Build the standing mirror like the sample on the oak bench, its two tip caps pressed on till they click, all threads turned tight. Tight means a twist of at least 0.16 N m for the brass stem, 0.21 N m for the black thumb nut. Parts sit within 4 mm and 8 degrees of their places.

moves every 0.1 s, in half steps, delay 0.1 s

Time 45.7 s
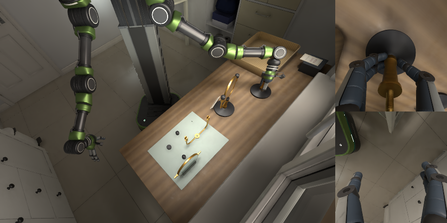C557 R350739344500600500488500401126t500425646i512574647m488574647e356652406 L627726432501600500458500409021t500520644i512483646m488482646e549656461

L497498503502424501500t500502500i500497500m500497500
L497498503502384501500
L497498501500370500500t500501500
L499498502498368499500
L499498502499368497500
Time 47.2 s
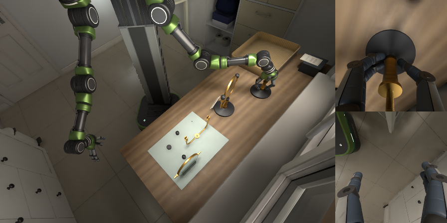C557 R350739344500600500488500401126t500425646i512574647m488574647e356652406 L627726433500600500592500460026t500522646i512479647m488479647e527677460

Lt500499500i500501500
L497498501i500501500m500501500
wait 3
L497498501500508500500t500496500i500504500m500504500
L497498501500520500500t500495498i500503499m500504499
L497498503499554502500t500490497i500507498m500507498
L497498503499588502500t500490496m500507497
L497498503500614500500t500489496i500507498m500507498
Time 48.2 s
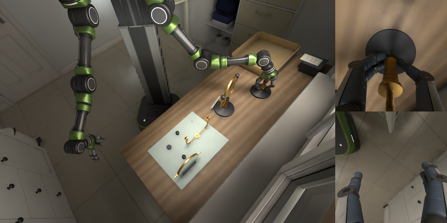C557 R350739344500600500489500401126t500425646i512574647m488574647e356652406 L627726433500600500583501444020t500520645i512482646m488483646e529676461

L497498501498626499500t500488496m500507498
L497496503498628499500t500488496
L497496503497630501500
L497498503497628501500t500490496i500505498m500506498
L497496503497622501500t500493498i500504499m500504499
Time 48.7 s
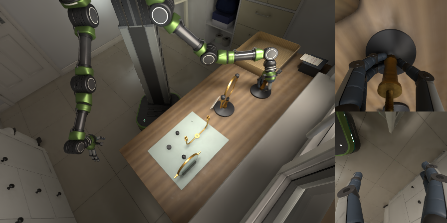C557 R350739344500600500488500401126t500425646i512574647m488574647e356652406 L626726432500600501496501400019t500519645i512483646m488483646e542665462

L495496502497592501500t500498500i500501500m500501500
Lt500501500i500499500m500499500
L497498503500484500500t500502500i500498500m500498500
L499498502502430501500t500503500i500497500m500496500
L497498501500414500500t500503500i500497500
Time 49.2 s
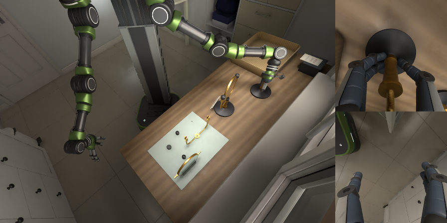C557 R350739344500600500489500401126t500425646i512574647m488574647e356652406 L626726433500600500466500406024t500522646i512481646m488481646e546660462

L497496501498428499500
L497496501498446499500i500498500m500498500
L499498502500454500500
L499498502500456500500
L499498502501452498500i500499500m500499500
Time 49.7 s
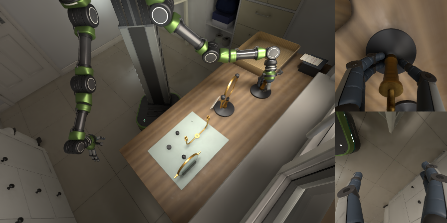C557 R350739344500600500488500401126t500425646i512574647m488574647e356651406 L626726433500600500518500402030t500524646i512478646m488477647e538668463

L499498502501428498500
L499498502500400500500
L499498504500378500500
L499498502500376500500t500497500i500503500m500503500
L500498500499406497500t500496499m500503499
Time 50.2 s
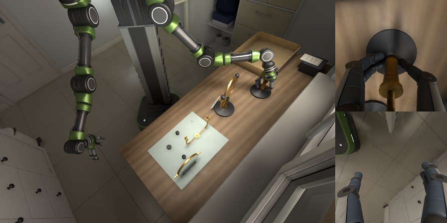C557 R350739344500600500488500401126t500425646i512574647m488574647e356651406 L626726433499600500572501431030t500524646i512477646m488477647e529676461

L500498500499444497500t500497500m500503500
L499498502501480498500t500499500i500499500m500501500
L497498501500510500500t500495498i500503499m500503499
L497498501500550500500t500489497i500508498m500508498
L497498501500590500500t500485495i500512497m500511497
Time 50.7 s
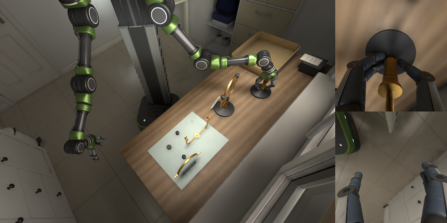C557 R350739344500600500488500401126t500425646i512574647m488574647e356652406 L627726433500600500589500454022t500520645i512480646m488481646e527677460

L497498503500616500500t500486495i500509497
L495496502500626500500t500486495m500510497
L495496502497628501500
L495496502497630501500i500507498m500509497
L497496503497630501500
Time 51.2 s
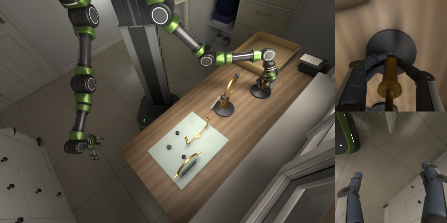C557 R350739344500600500488500401126t500425646i512574647m488574647e356652406 L626726432500600501525501403018t500519645i512484645m488483646e538668463

L495496502497624501500t500490497i500505499m500506498
L495496502497594501500t500497499i500502499m500502499
Lt500501500i500499500m500499500
L497496503499482502500t500502500i500498500m500498500
L499498502500424500500t500503500i500497500m500497500
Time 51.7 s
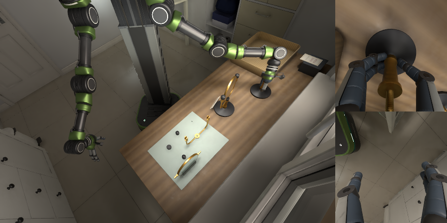C557 R350739344500600500488500401126t500425646i512574647m488574647e356652406 L626726433500600500458500409021t500521645i512482646m488482646e549656461

L499498502500384500500
L497498501498372499500
L497496501498368499500
L497498501498368499500t500499500
L499498502501368498500
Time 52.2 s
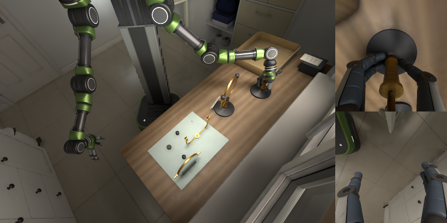C557 R350739344500600500489500401126t500425646i512574647m488574647e356651406 L626726433499600501549501413027t500523645i512480646m488479646e533673463

L500498500501374498500t500498501i500500501m500500501
L500496500499406497500t500497499i500501500m500501500
L500496500499444497500t500493498i500505499m500505499
L499498502499480497500t500488495i500510497m500510497
L497498501500510500500t500487495i500510497m500511497
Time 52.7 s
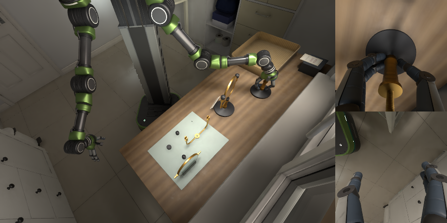C557 R350739344500600500489500401126t500425646i512574647m488574647e356652406 L627726433500600500591500458021t500520644i512482646m488481646e527677460

L497498503500550500500t500488496
L495498502501590503500i500508497
L495498502500616500500t500488496
L496498501500626500500
L497498501498628499500i500507498
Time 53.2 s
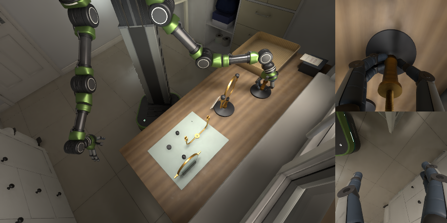C557 R350739344500600500488500401126t500425646i512574647m488574647e356652406 L627726433500600501559501419018t500519644i512484645m488483646e532673462

L496498501497628501500
L495498502497630501500
L495498502497624501500t500491497i500506498m500506498
L495496502497594501500t500497499i500502499m500502499
Lt500501500i500499500m500499500
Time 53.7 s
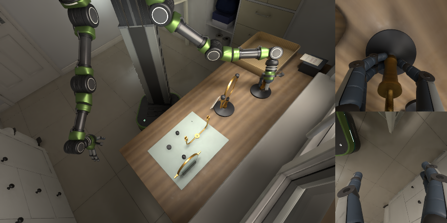C557 R350739344500600500488500401126t500425646i512574647m488574647e356651406 L626726432501600501470501405019t500519644i512484645m488483646e548658462

L497498503499482502500t500502500i500498500m500498500
L497498501501428503500t500502500i500498500m500498500
L497498501500414500500m500498500
L498496499498428499500t500501500
L499496502498446499500
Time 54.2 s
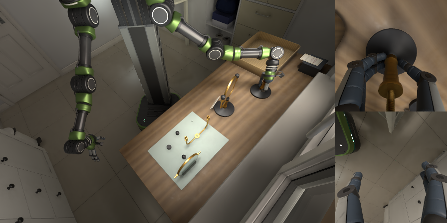C557 R350739344500600500489500401126t500425646i512574647m488574647e356652406 L626726433500600501493501400025t500522644i512481646m488480646e541665463

L499498502500454500500i500499500m500499500
L499500502500456500500i500498500m500498500
L499498502501452498500t500501501i500497501
L499498502501428498500i500497501m500498501
L499498504501400498500t500501501
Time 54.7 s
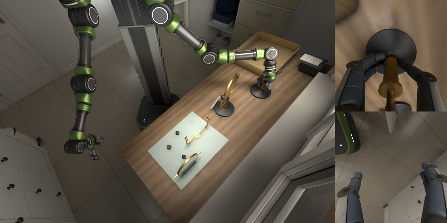C557 R350739344500600500489500401126t500425646i512574647m488574647e356651406 L626726433500600500529500404028t500523645i512479646m488478646e535671463

L499498504500378500500t500501500
L499498502498376499500t500499500
L500496500499406497500t500496499i500503499m500503499
L500498500499442497500t500491497i500506498m500507498
L500498500501474498500t500488496i500510497m500510497
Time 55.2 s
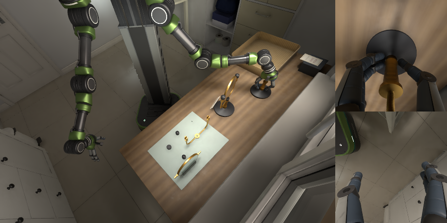C557 R350739344500600500488500401126t500425646i512574647m488574647e356651406 L627726433500600500590500456024t500521644i512480646m488480646e527677460

Li500507498
Lt500504502i500497502m500497501
Lt500505502i500496502
Lt500505502i500495502m500496501
L497498501t500498501i500502501m500502501
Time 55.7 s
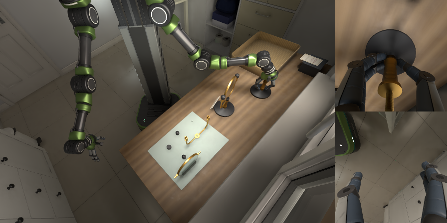C557 R350739344500600500488500401126t500425646i512574647m488574647e356652406 L627726433500600500592500460025t500522645i512480647m488479646e527677460

L497498501499506502500t500494498i500504499m500504499
L497498501499518502500t500496500i500504500m500503500
L497498503499554502500t500495498i500503499m500503499
L497496503499590502500t500490497i500507498m500506498
L497496501498616499500t500485494i500510496m500509497
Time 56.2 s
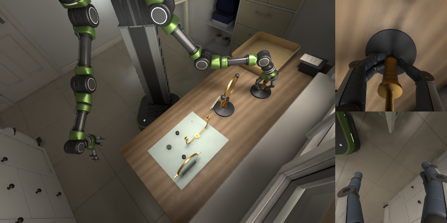C557 R350739344500600500489500401126t500425646i512574647m488574647e356652406 L626726433499600501583501444021t500520646i512482647m488482646e529676461

L497496501498624499500t500486495i500508497
L497496501498628499500t500488495m500506498
L496496501498624499500t500489496i500506498
L496494501497600501500t500490496i500505498m500505498
L495494502497572501500t500491497
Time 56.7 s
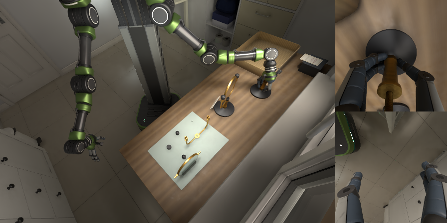C557 R350739344500600500488500401126t500425646i512574647m488574647e356652406 L626727432500600501500501400019t500519645i512483646m488483646e541666462

L497494503497552501500
L497494503499544502500t500490497i500507498
L497494503500542500500
L495494502500540500500t500492498i500505499m500504499
L495496502500530500500t500497499i500502499m500502499
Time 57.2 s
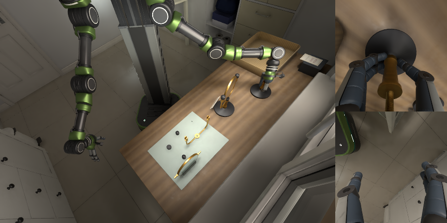C557 R350739344500600500488500401126t500425646i512574647m488574647e356652406 L626727432500600501468501405019t500519645i512483646m488483646e547658462

L497494503500518500500t500501500i500499500m500499500
L497496503500510500500
L497496503500506500500
L497496501500506500500
L499498502500498500500t500503500i500497500m500497500
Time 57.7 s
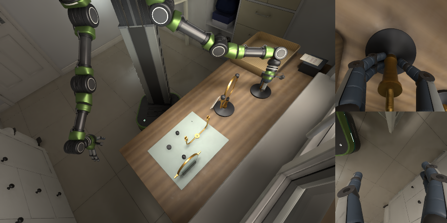C557 R350739344500600500488500401126t500425646i512574647m488574647e356652406 L626726433500600500456500410022t500521645i512481647m488482646e550655461

L499498502500460500500t500503499
L499500502500416500500
L499500504500384500500t500501500i500498500m500498500
L497498501500372500500
L497496501498368499500t500501501m500498501
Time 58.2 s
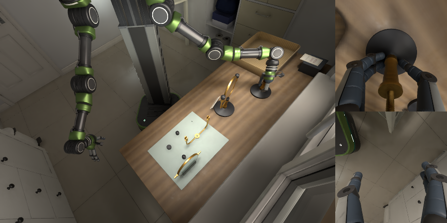C557 R350739344500600500489500401126t500425646i512574647m488574647e356651406 L626727433499600501502501400028t500524645i512478647m488478646e539667463

L498496499498368499500m500499501
L499498502499368497500
L499498502501374498500t500497500i500503500m500503500
L500498500501406498500t500495499i500503499m500503499
L500496500499444497500t500497500i500503500m500503500
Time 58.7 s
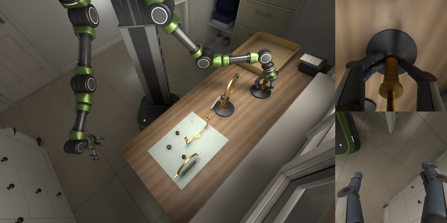C557 R350739344500600500488500401126t500425646i512574647m488574647e356651406 L626726433499600500584501445028t500523646i512478647m488478647e528676460

L500498500498480499500t500498500i500501500m500502500
L497498503500508500500t500493498i500505499m500506499
L497498503500550500500t500487495i500510497m500510497
L497498503502590501500t500485494i500511496m500511496
L497498501500616500500i500509497
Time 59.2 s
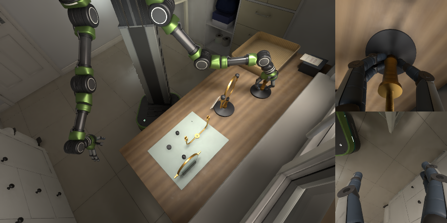C557 R350739344500600500488500401126t500425646i512574647m488574647e356652406 L627726433499600500584501445019t500519645i512483646m488483646e529676461

L496496501500626500500m500509497
L495496502497630501500
L495496502497630501500
L495496502497630501500
L495496502497624501500t500490497i500506498m500507498
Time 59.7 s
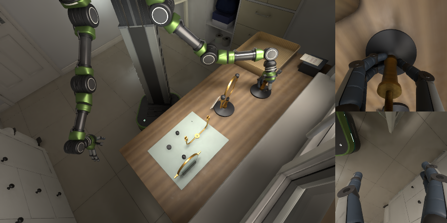C557 R350739344500600500488500401126t500425646i512574647m488574647e356652406 L627727432500600502507502400018t500519645i512483645m488483646e541665462

L495496502497594501500t500497499i500502499m500502499
L495496502497556501500t500501500i500499500m500499500
L495496502499512502500t500502500i500498500m500498500
L497496503499482502500t500503500i500497500m500497500
L497496501499464502500
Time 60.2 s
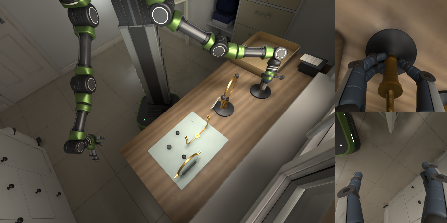C557 R350739344500600500489500401126t500425646i512574647m488574647e356652406 L626727433500600501459501409023t500522645i512481646m488482646e549656461

L499498502498458499500
L497498501500456500500i500498500m500498500
L499498502500456500500t500501500m500497500
L500498500500456500500i500498501
L497498501500456500500i500498501m500498501
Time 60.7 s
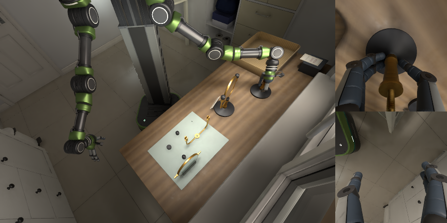C557 R350739344500600500489500401126t500425646i512574647m488574647e356651406 L626726433499600501489501401028t500524645i512478646m488478646e543663463

L497498501501456498500
L497498501501456498500
L499498502499456497500
L499498502498452499500t500501501
L499498504500428500500
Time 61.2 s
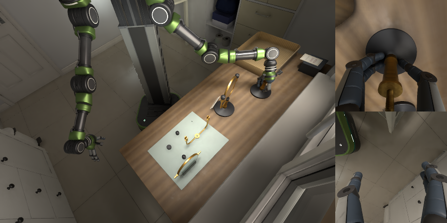C557 R350739344500600500488500401126t500425646i512574647m488574647e356651406 L626726432500600500522500402030t500524645i512477647m488476647e537670463

L499498504502400501500i500501500m500501500
L499498502500378500500t500499500i500501500
L500498500499376497500t500496500i500503500m500503500
L500496500499406497500t500495498i500503499m500504499
L500496500499442497500t500496500i500503500m500504500
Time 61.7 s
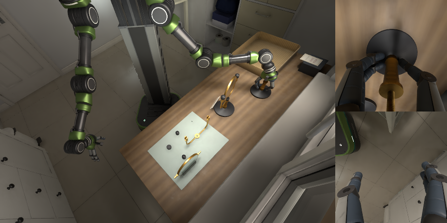C557 R350739344500600500488500401126t500425646i512574647m488574647e356651406 L626726433499600500583501445027t500523646i512479647m488478647e527676461

L499498502501480498500t500497499m500502499
L499498502500510500500t500493498i500504499m500505499
L497500503502552501500t500488495i500508497m500508497
L497498503499590502500t500487495i500510497m500509497
L495498502500616500500t500486495m500510497
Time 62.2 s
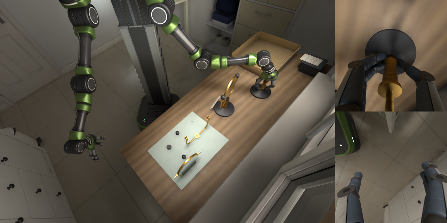C557 R350739344500600500488500401126t500425646i512574647m488574647e356652406 L627727433499600501583501445019t500519644i512483645m488483646e529676461

L496496501498626499500m500509497
L495496502498628499500
L495496502497628501500
L495496502497630501500
L495496502497624501500t500490497i500506498m500506498
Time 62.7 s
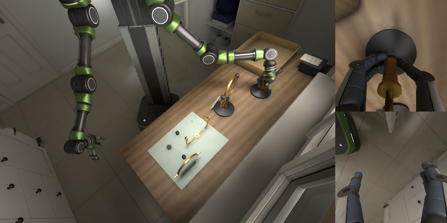C557 R350739344500600500488500401126t500425646i512574647m488574647e356652406 L626727432500600501507501400019t500519644i512483646m488483646e541665462

L495496502497594501500t500497499i500502499m500502499
L495496502499556502500t500501500i500499500m500499500
L495496502499512502500t500502500i500498500m500498500
L497496503499480502500t500502500i500497500m500497500
L497498501500462500500i500498500
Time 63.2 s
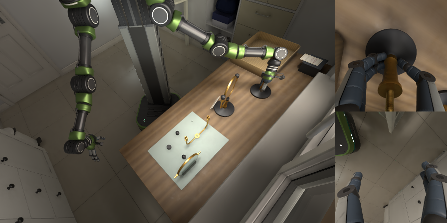C557 R350739344500600500489500401126t500425646i512574647m488574647e356652406 L626727433500600501458501409023t500522645i512481646m488481646e549656461

L499498502500458500500t500501500
L497498501500456500500
L499498502498456499500i500498500m500499500
L499498502498456499500t500501500m500498500
L499498502500456500500i500498501m500498501
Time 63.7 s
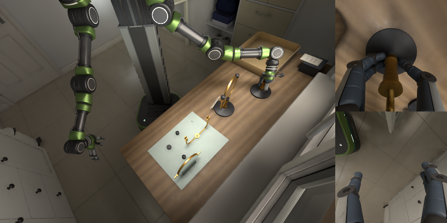C557 R350739344500600500489500401126t500425646i512574647m488574647e356651406 L626727433499600501489500401027t500523645i512479646m488479646e542664463

L497498501500456500500t500501501m500498501
L498498499500456500500t500501501
L497498501501458498500i500499500
L499496502501452498500
L499498504500428500500
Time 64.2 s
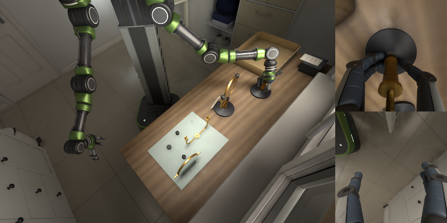C557 R350739344500600500488500401126t500425646i512574647m488574647e356651406 L626726432499600501525501403030t500524646i512477647m488477647e537670463

L501498504500398500500
L499500504500378500500
L500498500501376498500t500499500i500501500
L500496500499406497500t500495499i500504499m500503499
L500496500499442497500t500498500i500503500m500502500
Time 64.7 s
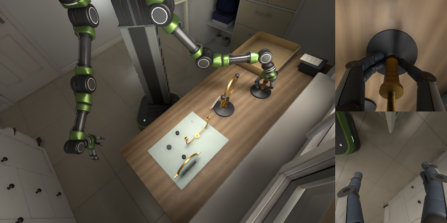C557 R350739344500600500488500401126t500425646i512574647m488574647e356651406 L626727433499600500584501445030t500524646i512477647m488477647e528676460

Lt500495499i500504499m500504499
Lt500501500i500500501m500501500
Lt500501500i500499500
Li500499500
hold
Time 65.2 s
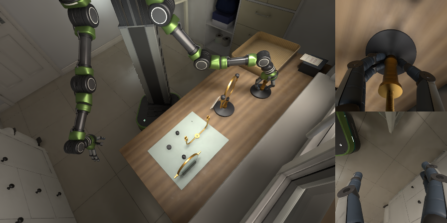C557 R350739344500600500488500401126t500425646i512574647m488574647e356652406 L627726433499600500592500460026t500522645i512479646m488480646e527677460

Lt500496500i500504500m500503500
L500498500501506498500t500496499i500503500m500502500
L500498500501518498500t500492497i500506498m500505498
L497498501501554498500t500487495i500509497m500509497
L497498501500588500500t500487495i500510497m500510497
L497498501500614500500t500487495i500510497m500510497
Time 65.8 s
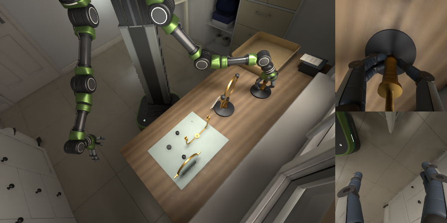C557 R350739344500600500489500401126t500425646i512574647m488574647e356652406 L627727433500600501579500438019t500519645i512483646m488483645e528676461

L497496501500626500500
L497496501497628501500
L497496501497628501500i500508497
L497496503497628501500
L495496502497622501500t500490497i500506498m500507498
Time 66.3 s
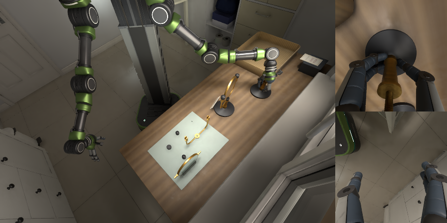C557 R350739344500600500488500401126t500425646i512574647m488574647e356651406 L627727432500600501497501400019t500519644i512484646m488483646e542665462

L495496502497592501500t500497499i500502499m500502499
Lt500501500i500499500m500499500
L497496501500482500500t500502500i500498500m500498500
L499498502500424500500t500503500i500498500m500497500
L499498502500384500500i500498500
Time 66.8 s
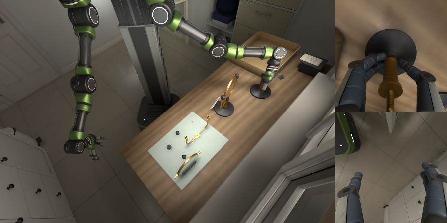C557 R350739344500600500489500401126t500425646i512574647m488574647e356652406 L626727433500600501483501401025t500522645i512481646m488480646e546660462

L499498502500370500500
L499496502500368500500
L497498501501368498500t500499500m500501500
L499498502499368497500i500498500m500499500
L498498499499374497500t500498501i500500501m500501501
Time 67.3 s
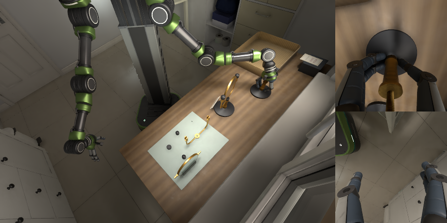C557 R350739344500600500488500401126t500425646i512574647m488574647e356651406 L626727433499600501566501425026t500523645i512479646m488479646e531674462

L500496500499406497500t500498500i500502500m500501500
L500496500499444497500t500494498i500506499m500505499
L499498502501480498500t500490496i500509497m500508497
L497498501500508500500t500488495i500510496m500510497
L497498501500550500500i500509497
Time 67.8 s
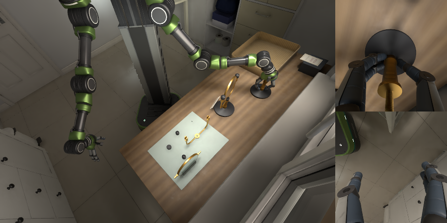C557 R350739344500600500489500401126t500425646i512574647m488574647e356652406 L627727433500600500589500455019t500519644i512483645m488482645e527677460

L497498501500590500500t500489496i500509497m500509497
L497496501500616500500
L497496501500626500500
L497496501497628501500i500508498
L496496501497630501500
